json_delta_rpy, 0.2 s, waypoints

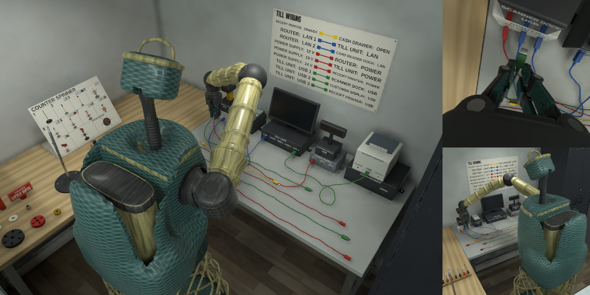R 783 289 109, 8 0 -100, -9 -100 -1, 15. Base. Camera -584 -714 1314, 62 44 -65, 56 -83 -3

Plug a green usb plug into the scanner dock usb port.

{"arm": {"position": {"x": 8.0, "y": -3.2, "z": -1.9}, "rotation": {"roll": -0.1, "pitch": -0.1, "yaw": 0.1}, "grip": 0.07}}
